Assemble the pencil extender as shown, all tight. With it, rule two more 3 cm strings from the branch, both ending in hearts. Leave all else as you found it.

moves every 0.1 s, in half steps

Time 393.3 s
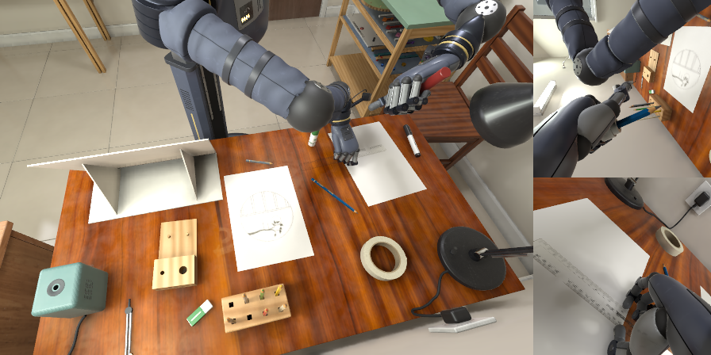C560 R573677375500600500538500408013t517527606i518567607m506544569r490540561l479539555e526586341 L575594337495564423600507499000t565405579i522453574m505454571r488456566l471457561e585548446

R500500500m500500497r500501497l500500498
R500496500
R500490500t501506498i501494498m500500497r500501498l500501498
R500484500
R500484500
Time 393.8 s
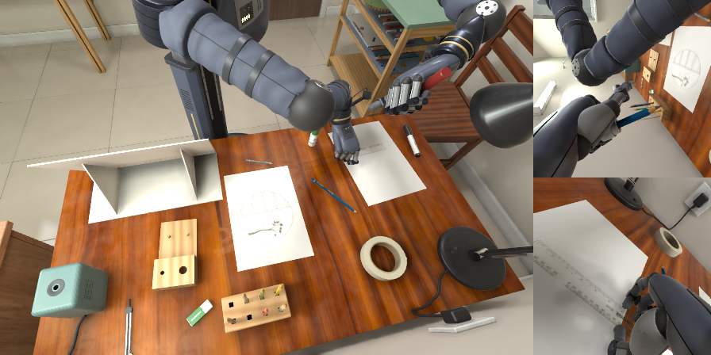C560 R573675375500600500539500408013t517527607i518567608m506544564r491541557l479540552e526585341 L575594337495564423600507499000t565405579i522453574m505454571r488456566l471457561e585548446

Rm500501498r499501499l500501499
hold
hold
R500488500r500502499l500501499
R500476500
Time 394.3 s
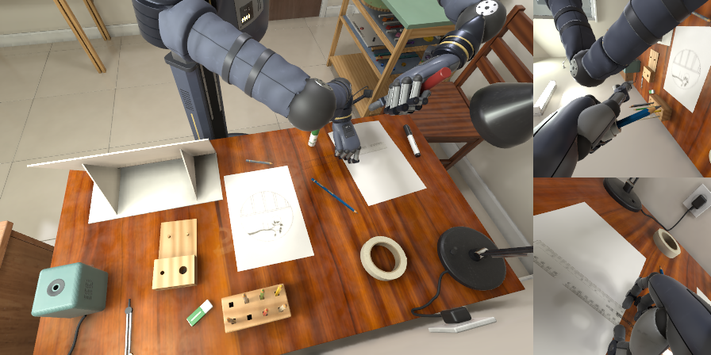C560 R573673375500600500539500408014t517527607i518567608m506545562r490542556l478541551e526584340 L575594337495564423600507499000t565405579i522453574m505454571r488456566l471457561e585548446

R500456500
R498436501
R496414501500502500500
R491400503500508500500
R479398505500522500500t500504499i500497500
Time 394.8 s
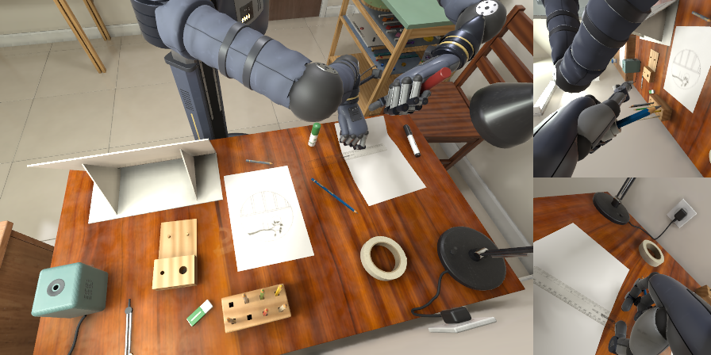C560 R572653375501600500536500407006t518532605i519561606m506545562r490543556l478542551e525572336 L575594337495564423600507499000t565405579i522453574m505454571r488456566l471457561e585548446

R465406508501538502500i500498500
R465434508501538502500t500500502i500498502m500499512r500497510l501497509
R482472504t500501502i500497502
Rt500503501
Ri500496500r500500503
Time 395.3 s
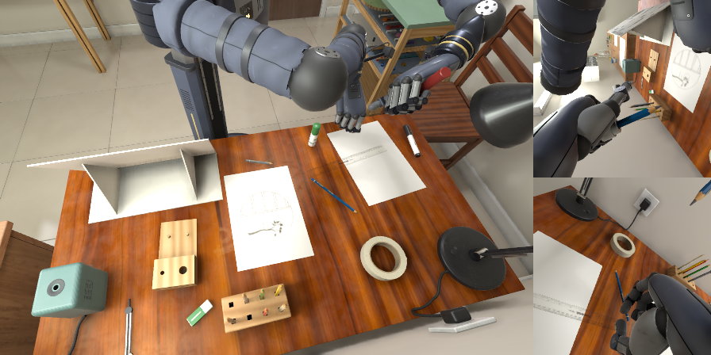C560 R566639376501600500515500401001t518535607i518558608m507543574r490540565l479539559e525566335 L575594337495564423600507499000t565405579i522453574m505454571r488456566l471457561e585548446

R500500500500500500500t500503500i501495500
Rt500503500i501495500
Ri501495500
R500502500500498500500t500493500i499509500
R502512499500494500500t499485501i497519500
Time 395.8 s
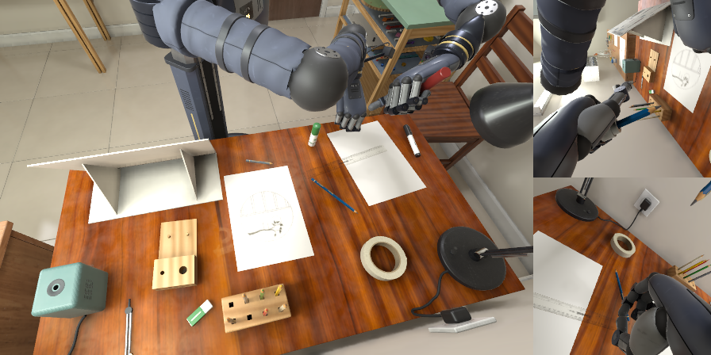C560 R566639376501600500515500401000t518537606i519554608m506544574r490540566l479539559e525566335 L575594337495564423600507499000t565405579i522453574m505454571r488456566l471457561e585548446

R506528500500488500500t499485500
R511546503500478500500
R514560504500472500500
R517566501500470500500
R517568501500468500500
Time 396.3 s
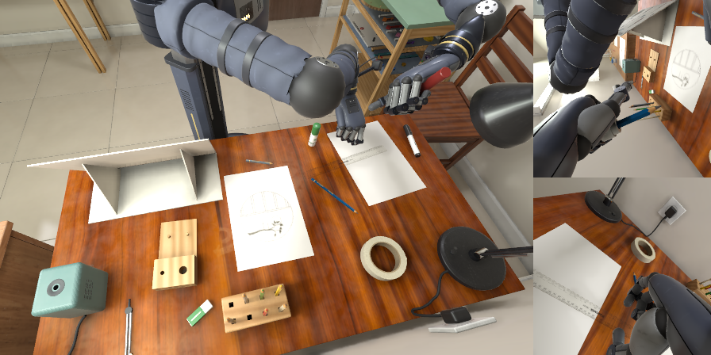C560 R569652377500600500536500407020t517523606i517571608m506544574r490540566l479539559e525572336 L575594337495564423600507499000t565405579i522453574m505454571r488456566l471457561e585548446

R516566503500468500500
R514560504500472500500
R511542501499478498500
R506526500499486498500
R502512499
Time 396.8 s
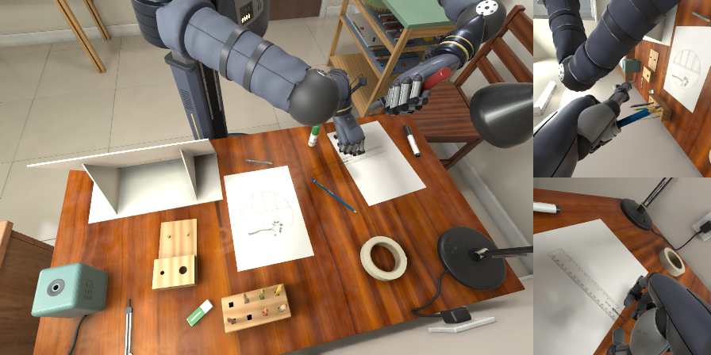C560 R573666377500600500556500417020t517523606i517571608m506544574r490540566l479539559e525577337 L575594337495564423600507499000t565405579i522453574m505454571r488456566l471457561e585548446

hold
hold
R502506493
R505516484
R508528474e485528486
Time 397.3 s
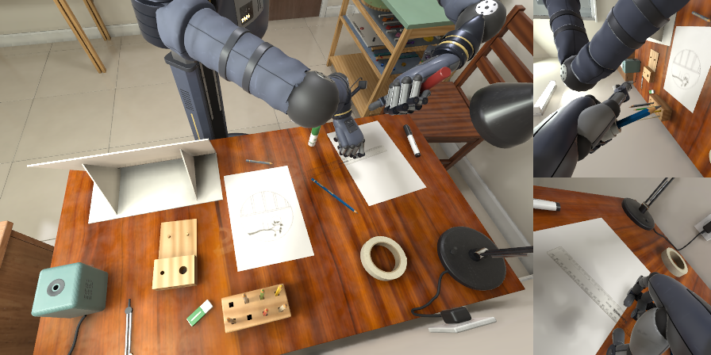C560 R573668375500600500556500417020t517523606i517571608m506544574r490540566l479539559e525578337 L575594337495564423600507499000t565405579i522453574m505454571r488456566l471457561e585548446

R509534472500502500500e480540484
R505530477e484532489
R503522489
R501518497
R500516500
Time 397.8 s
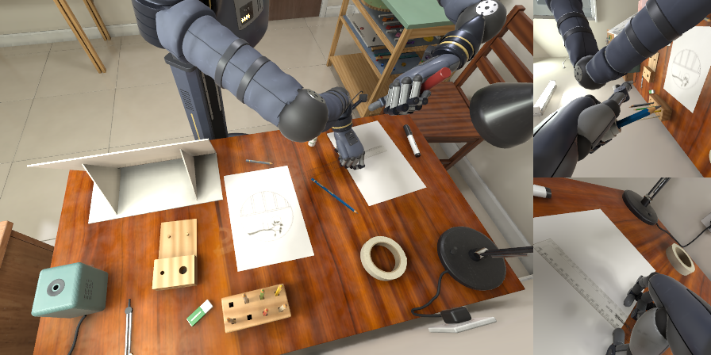C560 R575676370500600500556500417020t517523606i517571608m506544574r490540566l479539559e522586335 L575594337495564423600507499000t565405579i522453574m505454571r488456566l471457561e585548446

hold
R498504501
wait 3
Rt500504500i500496500
Rt501505500
Ri501495500
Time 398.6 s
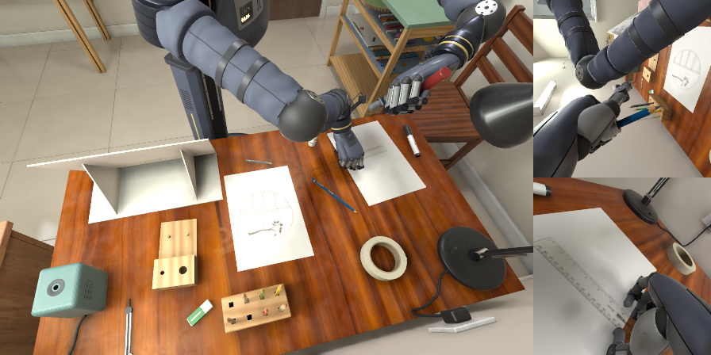C560 R575677370500600500556499417017t517524606i517569607m506544574r490540566l479539559e522586335 L575594337495564423600507499000t565405579i522453574m505454571r488456566l471457561e585548446

Ri501495500
Ri500501500
Rt500501500
Ri500498499m500500499r500500499
Rt500503499i501494499m500500497r500500497l500500498
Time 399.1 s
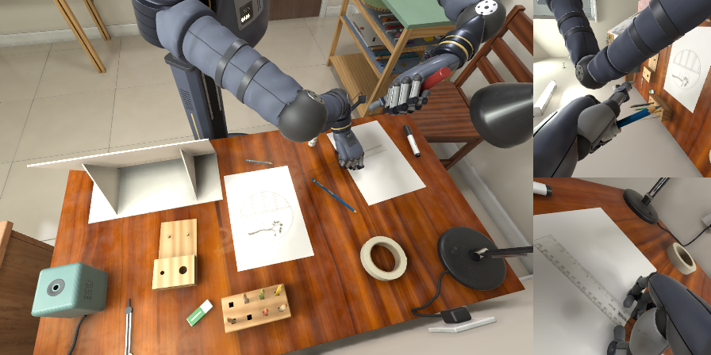C560 R575677370500600500556500417015t517526606i517569607m506544574r490540566l479539559e522586335 L575594337495564423600507499000t565405579i522453574m505454571r488456566l471457561e585548446

Ri501493499l501500497
R500502500m500500497r500500497
Rt501505499i501495499m500500497r500500497l501501497
Rm500500497r500500497
Ri501494498m500500497r500500497l500500498
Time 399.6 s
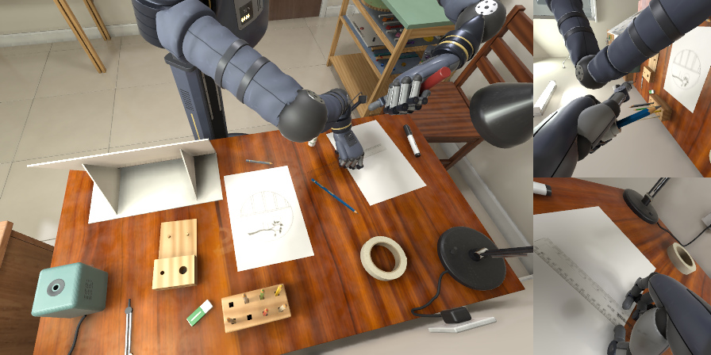C560 R575677370500600500556500417013t517527606i518566607m507544569r490540561l479540555e522586335 L575594337495564423600506499000t565405579i522453574m505454571r488456566l471457561e585548446

Rt500504499i500495499m500500497r500500497l500500498
R500500500m500500497r500501498
R500496500
R500492500
R500488500i501495498m500500501r499501501l500501501
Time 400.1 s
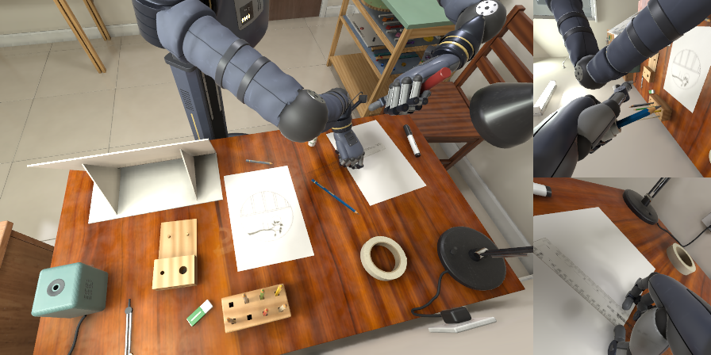C560 R575676370500600500556500417013t517527607i517565608m507544565r490541558l479540553e522586335 L575595337495564423600507499000t565405579i522453574m505454571r488456566l471457561e585548446

R498488501
R498490501
R500492500
hold
hold
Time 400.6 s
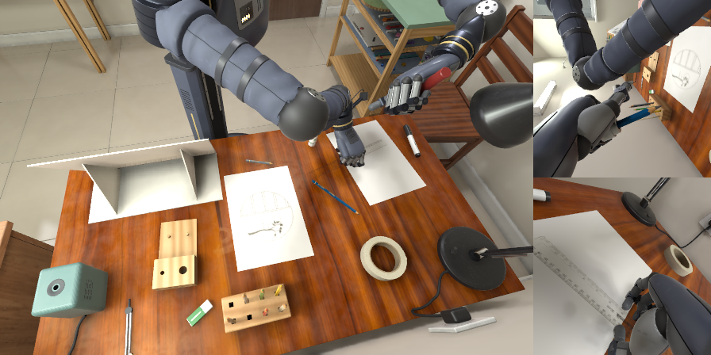C560 R575674370500600500556500417013t517527607i518565608m507544566r490542560l478541554e522584334 L575594337495564423600507499000t565405579i522453574m505454571r488456566l471457561e585548446

R500500500
hold
R500498500
R500494500
R500486500
R500478500
R500474500
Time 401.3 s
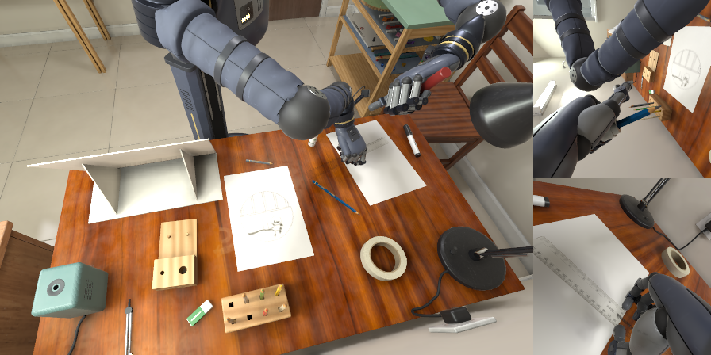C560 R575670370500600500556500417012t517527607i518565608m507544566r490542560l478541554e522582333 L575594337495564423600507499000t565405579i522453574m505454571r488456566l471457561e585548446

R498472501
R498474501
R500476500
R501482502
R500490500
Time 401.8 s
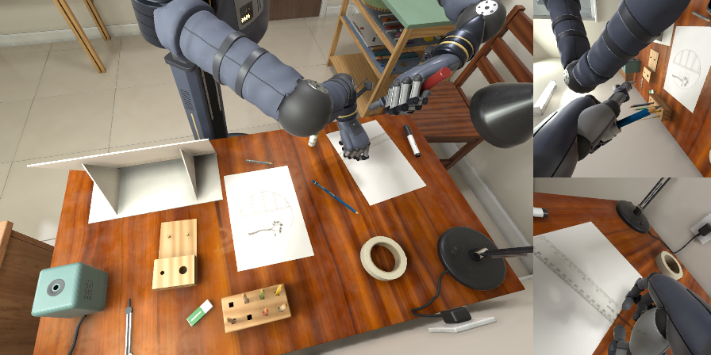C560 R575664370500600500556500417012t517527607i518565608m507544566r490542560l478541554e522578332 L575594337495564423600507499000t565405579i522453574m505454571r488456566l471457561e585548446

R500496500
hold
hold
hold
Re515468512
Re529440528
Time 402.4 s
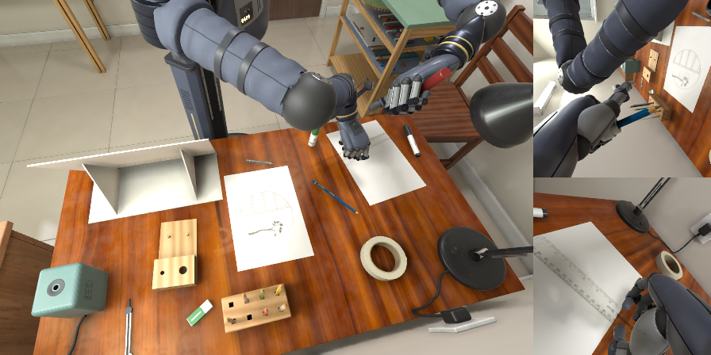C560 R575664370500600500556500417012t517527607i518565608m507544566r490542560l478541554e523575333 L575595337495564423600507499000t565405579i522453574m505454571r488456566l471457561e585548446

Re532428538
Re530428545 Le501500502
Re528430552
R500498500e527434561
Re525440570
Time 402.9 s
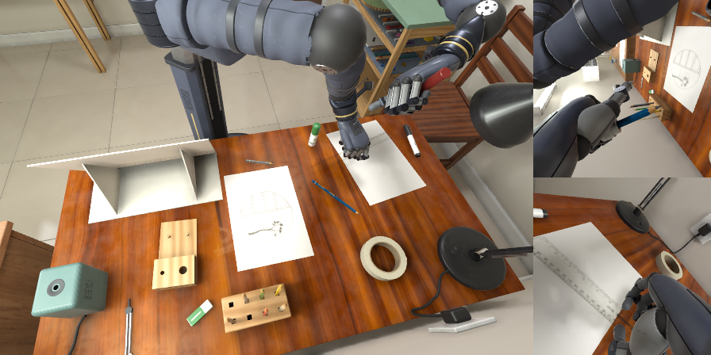C560 R575664370500600500556500417012t517527607i518565608m507544566r490542560l478541554e531556346 L575594337495564423600507499000t565405579i522453574m505454571r488456566l471457561e585548446

Re519444570
R500498500e511468545
Re503488516
hold
hold
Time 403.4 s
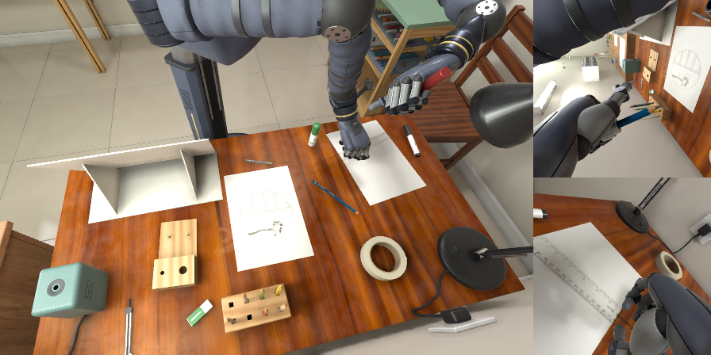C560 R575664370500600500556500417012t517527607i518565608m507544566r490542560l478541554e534549356 L575594337495564423600507499000t565405579i522453574m505454571r488456566l471457561e585548446

hold
R501496502
R500490500e494502483
R500480500e487498468
R497472499e487498467
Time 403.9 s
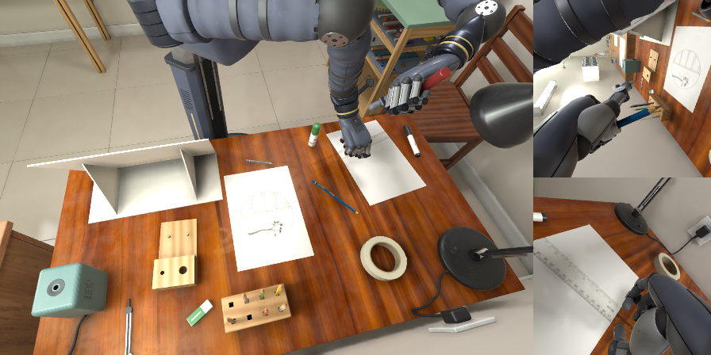C560 R575660370500600500556500417012t517527607i518565608m507544566r490542560l478541554e533549353 L575595337495564423600507499000t565405579i522453574m505454571r488456566l471457561e585548446

R498460501e484492465
R498450501500502500500e478484461
R494444502500506500500e478490461
R491438503500512500500e478496459
R483442506500518500500e480496467
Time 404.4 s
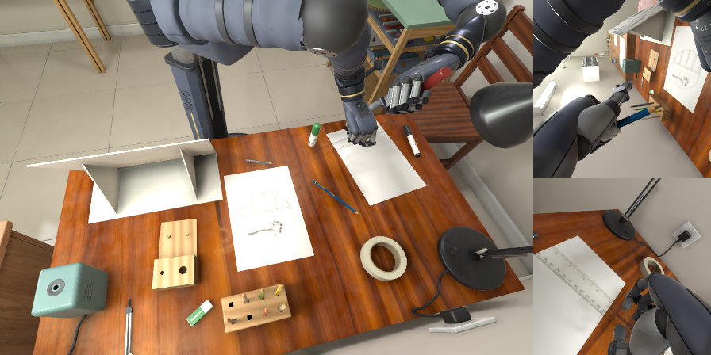C560 R573645371500600500550500413012t517527607i518565608m507544566r490542560l478541554e527546342 L575594337495564423600507499000t565405579i522453574m505454571r488456566l471457561e585548446

R477450508500524500500e489490485
R476460510500528500500e496484501
R474468511501528502500
R474476511501526502500
R475478508500526500500
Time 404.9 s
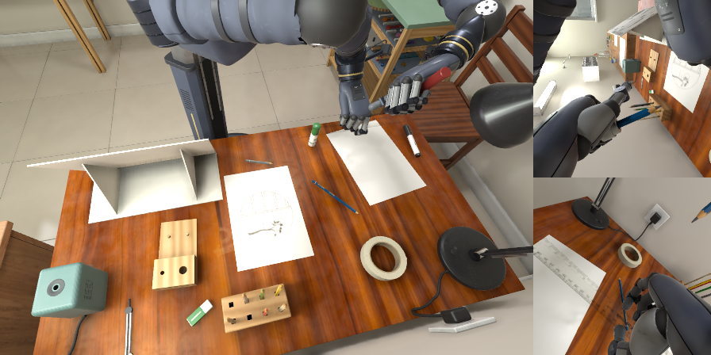C560 R566636374500600500526500404012t517527607i518565608m507544566r490542560l478541554e525543341 L575594337495564423600507499000t565405579i522453574m505454571r488456566l471457561e585548446

R475480508500528500500
R475480508500528500500
R475482508501526502500
R476482510501526502500
R476482510500528500500
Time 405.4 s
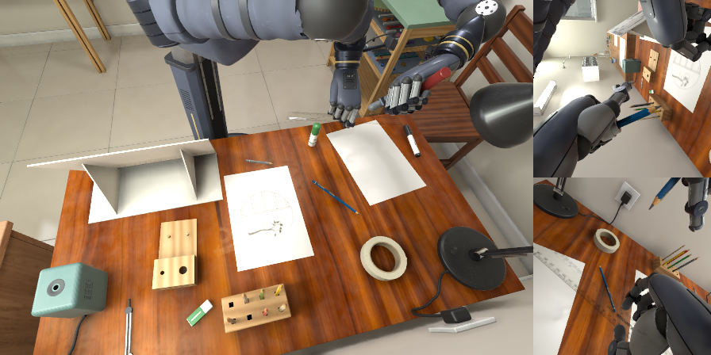C560 R559630376500600500500500400012t517527607i518565608m507544566r490542560l478541554e526541342 L575594337495564423600507499000t565405579i522453574m505454571r488456566l471457561e585548446

R475480508500528500500
R475480508501526502500
R475482508501526502500
R475482508500526500500
R475482508500528500500
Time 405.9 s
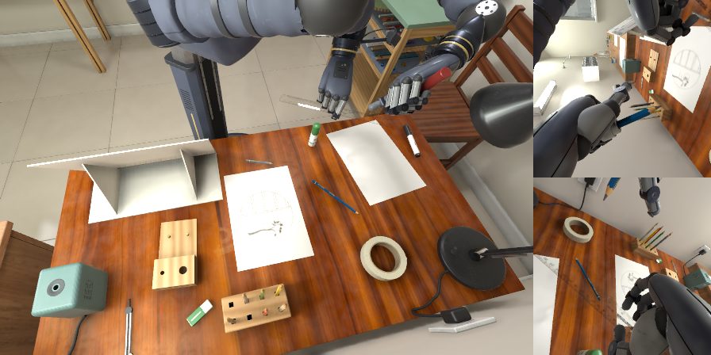C560 R552625378500600500474501403012t517527607i518565608m507544566r490542560l478541554e525540343 L575594337495564423600507499000t565405579i522453574m505454571r488456566l471457561e585548446

R476480510498528501500
R476482510500526500500
R477484508501522502500
R481486506501520502500
R485488505500518500500
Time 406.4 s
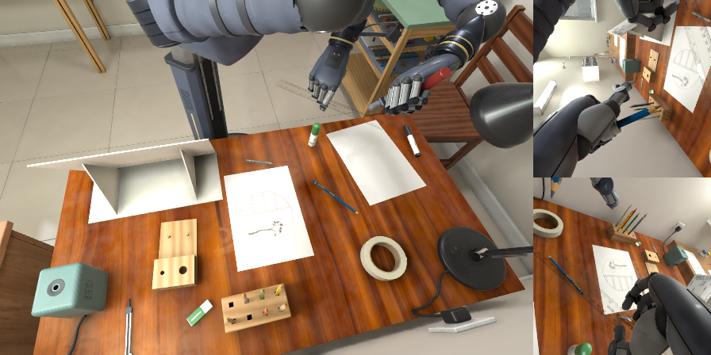C560 R546621381500600500453500412012t517527607i518565608m507544566r490542560l478541554e524538343 L575594337495564423600507499000t565405579i522453574m505454571r488456566l471457561e585548446

R489490504500514500500
R492494503501508502500
R496496501500504500500
R496498501500502500500
hold
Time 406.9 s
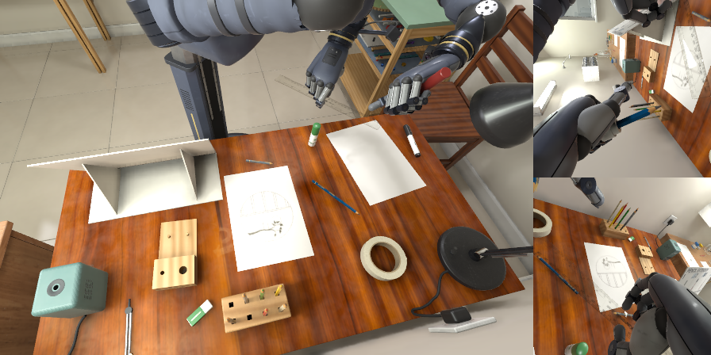C560 R545619381500600500448500415012t517527607i518565608m507544566r490542560l478541554e524538342 L575594337495564423600507499000t565405579i522453574m505454571r488456566l471457561e585548446

hold
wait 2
B500500498
B500500495
B500500492
B500500489
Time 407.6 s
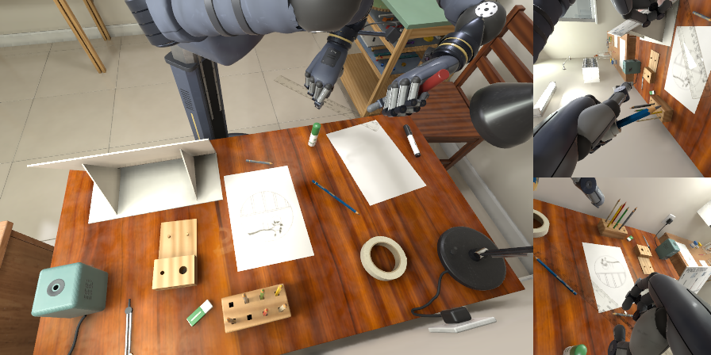C560 R544619380500600500447500415012t517527607i518565608m507544566r490542560l478541554e523538342 L573594335494564423600507497000t565405579i522453574m505454571r488456566l471457561e586548444

B500500488
B500500486
B500500485
B500500484
B500500484
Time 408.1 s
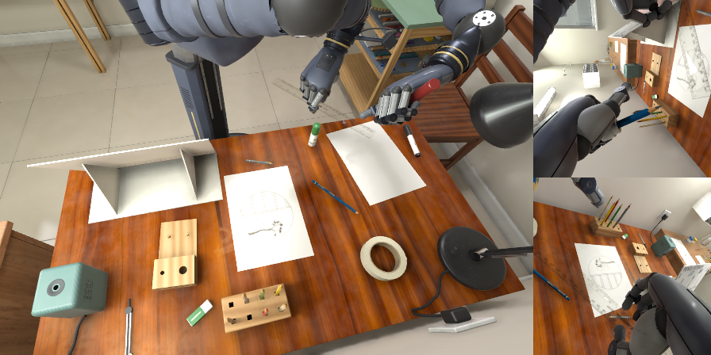C560 R540619376500600500442500419012t517527607i518565608m507544566r490542560l478541554e517538339 L567594329489564424599507492000t565405579i522453574m505454571r488456566l471457561e586548438

B500500484
B500500484
B500500484
B500500486
B500500487
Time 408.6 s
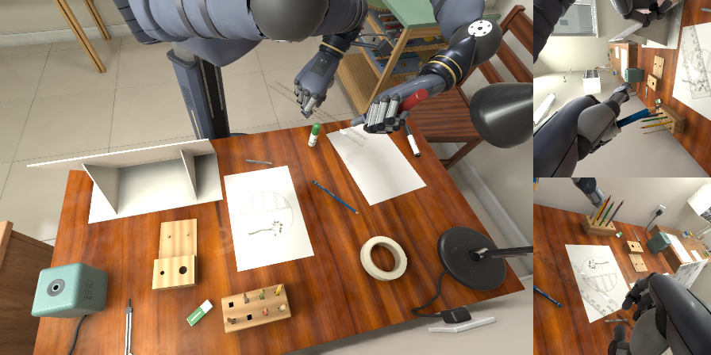C560 R536619372500600500437500422012t517527607i518565608m507544566r490542560l478541554e511538336 L561594324485564425599507486000t565405579i522453574m505454571r488456566l471457561e585548431

B500500489
B500500491
B500500494
B500500496
hold
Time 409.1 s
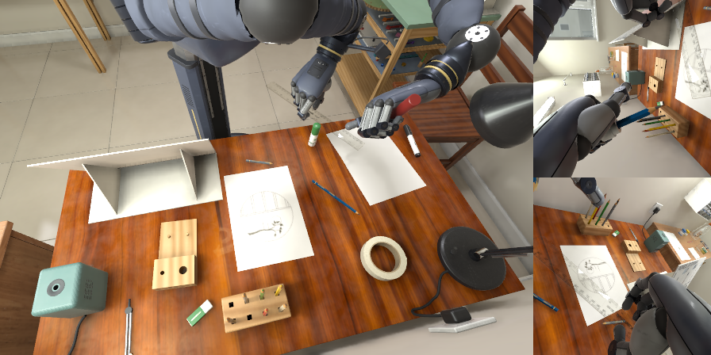C560 R535619370500600500435500424012t517527607i518565608m507544566r490542560l478541554e508538335 L557594321483564425598507483000t565405579i522453574m505454571r488456566l471457561e585548427

B500500498
B500500496
B500500494
B500500491
B500500489
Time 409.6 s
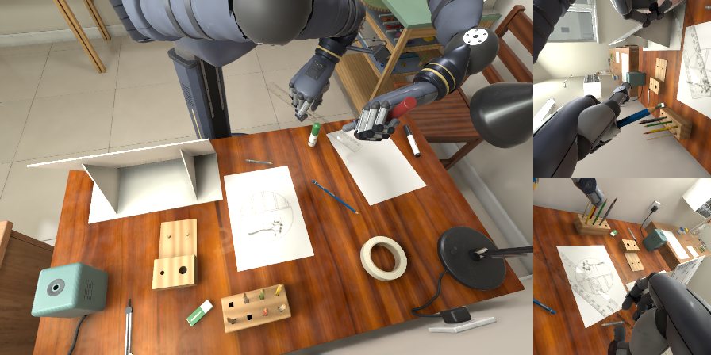C560 R533619368500600500434500425012t517527607i518565608m507544566r490542560l478541554e506538334 L555594320481564426598507481000t565405579i522453574m505454571r488456566l471457561e585548425

B500500487
B500500486
B500500484
B500500484
B500500483
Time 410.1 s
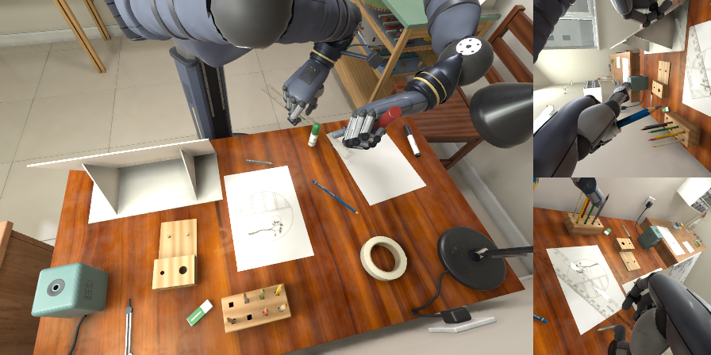C560 R529619365500600500429500429012t517527607i518565608m507544566r490542560l478541554e500538332 L548594315477564427597507475000t565405579i522453574m505454571r488456566l471457561e584548419

B500500484
B500500485
B500500486
B500500487
B500500489
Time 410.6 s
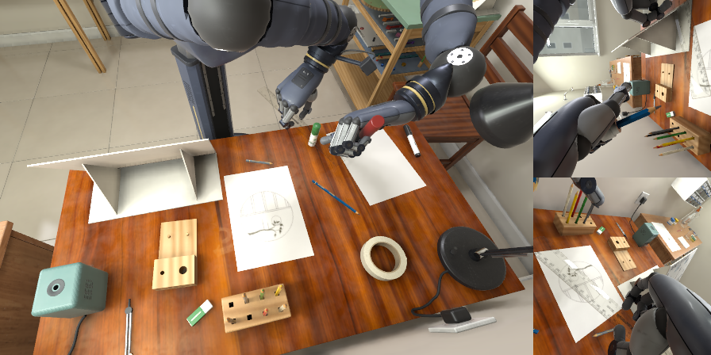C560 R525619362500600500426500433012t517527607i518565608m507544566r490542560l478541554e494538331 L541594311473564428595507470000t565405579i522453574m505454571r488456566l471457561e582548412

B500500491
B500500493
hold
B500500499
B500500498
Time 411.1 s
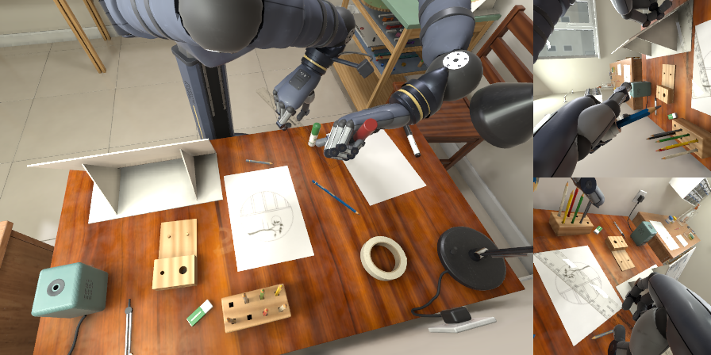C560 R523619361500600500424500435012t517527607i518565608m507544566r490542560l478541554e491538330 L538594309472564429595507468000t565405579i522453574m505454571r488456566l471457561e582548410

B500500496
B500500493
B500500491
B500500489
B500500487
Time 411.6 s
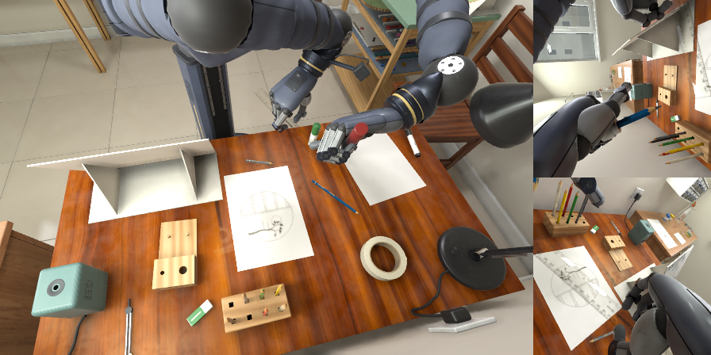C560 R521619359500600500422500437012t517527607i518565608m507544566r490542560l478541554e488538330 L534594307469564430593507465000t565405579i522453574m505454571r488456566l471457561e581548407

B500500485
B500500484
B500500484
B500500484
B500500484
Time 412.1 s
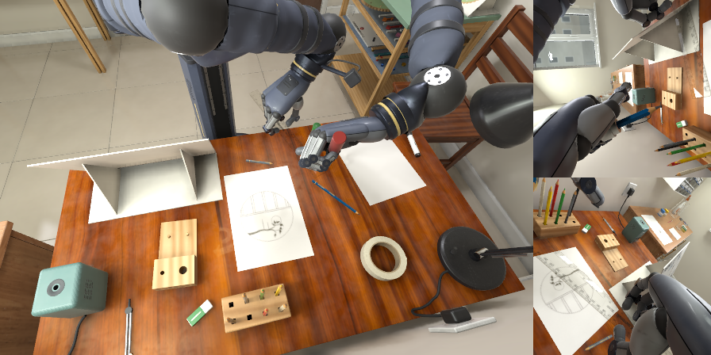C560 R516619356500600500419500442012t517527607i518565608m507544566r490542560l478541554e482538329 L526594303465564432591507459000t565405579i522453574m505454571r488456566l471457561e579548400

B500500484
B500500485
B500500487
B500500489
B500500491
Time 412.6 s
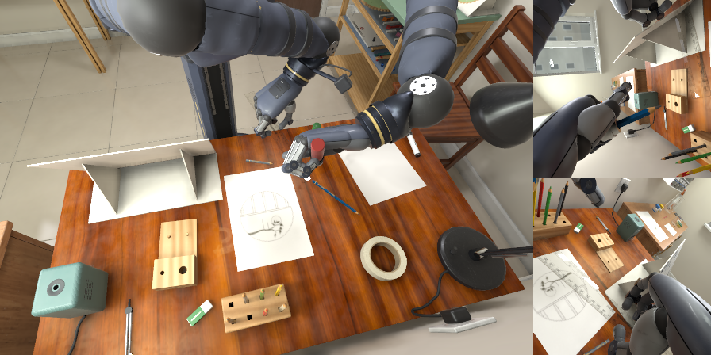C560 R511619354500600500416500446012t517527607i518565608m507544566r490542560l478541554e476538328 L519594301462564434589507455000t565405579i522453574m505454571r488456566l471457561e576548394

B500500493
B500500495
hold
B500500499
B500500497
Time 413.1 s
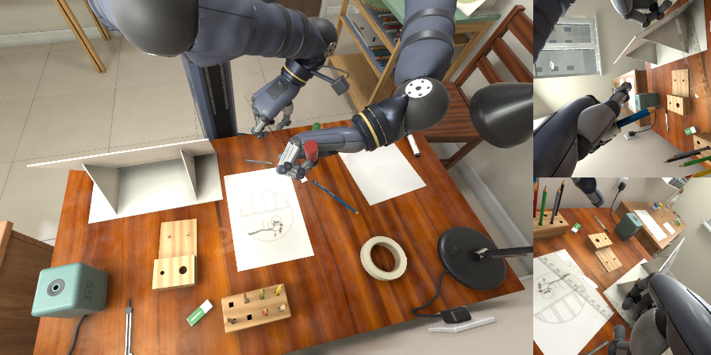C560 R510619353500600500415500447012t517527607i518565608m507544566r490542560l478541554e474538328 L517594300461564434588507454000t565405579i522453574m505454571r488456566l471457561e576548392

B500500494
B500500491
B500500489
B500500487
B500500486
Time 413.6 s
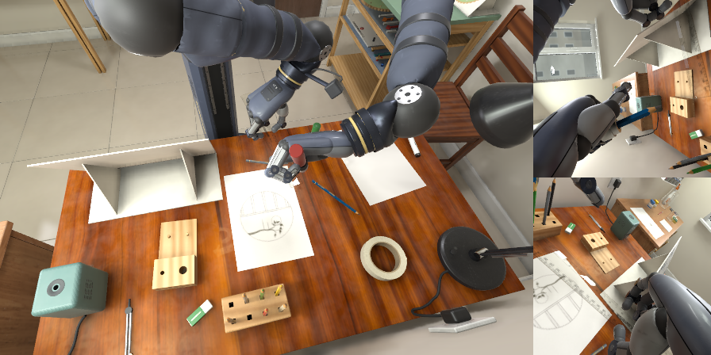C560 R506619352500600500413500451012t517527607i518565608m507544566r490542560l478541554e470538328 L511594298458564436586507450000t565405579i522453574m505454571r488456566l471457561e574548389

B500500485
B500500484
B500500484
B500500484
B500500484
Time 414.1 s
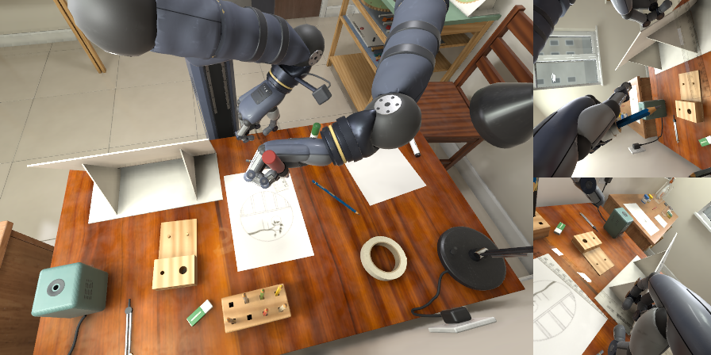C560 R501619349500600500410500456012t517527607i518565608m507544566r490542560l478541554e463538328 L502594296454564438583507445000t565405579i522453574m505454571r488456566l471457561e571548382

B500500485
B500500487
B500500488
B500500490
B500500493
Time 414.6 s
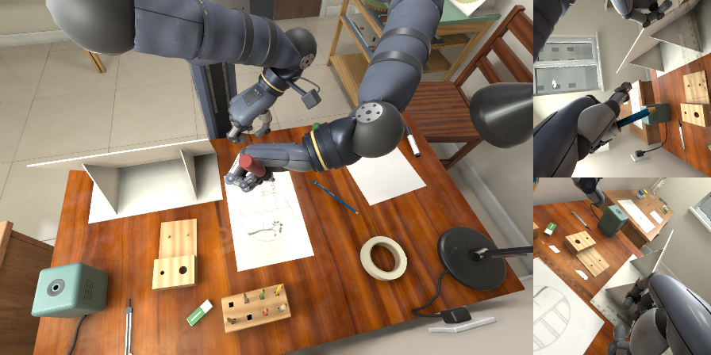C560 R497619348500600500408500460012t517527607i518565608m507544566r490542560l478541554e458538329 L496594295451564441581507441000t565405579i522453574m505454571r488456566l471457561e568548377

B500500496
B500500498
B500500497
B500500495
B500500491
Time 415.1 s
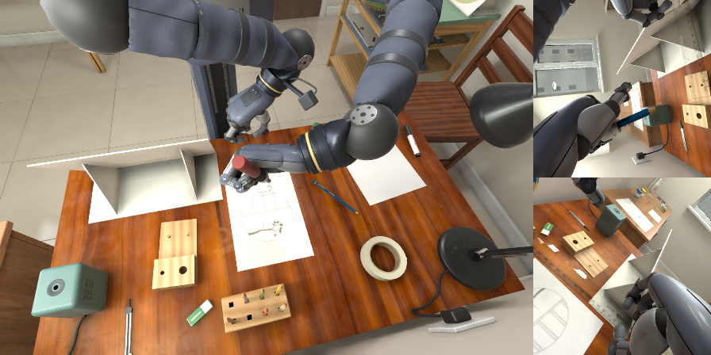C560 R495619348500600500408500462012t517527607i518565608m507544566r490542560l478541554e456538329 L494594294450564441580507440000t565405579i522453574m505454571r488456566l471457561e567548376

B500500487
B500500485
B500500486
B500500488
B500500491
